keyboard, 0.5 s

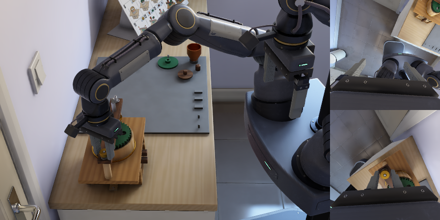R -197 879 867, 1 100 0, -85 1 52, 34. L 211 577 719, 0 100 0, -25 0 97, 110. Base. Camera 1070, -2 65 76, 100 4 0

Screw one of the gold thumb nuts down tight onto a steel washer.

R> k1 q58
